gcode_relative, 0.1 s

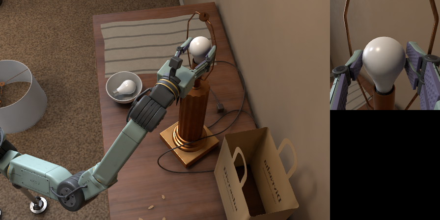R 901 34 556, 68 74 0, 74 -68 0, 62. Camera 695 -623 1338, 9 52 -85, 99 -16 0

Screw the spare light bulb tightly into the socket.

G91 G1 X0.0 Y0.2 Z0.0 A0.1 B-0.1 C0.2 S49.6
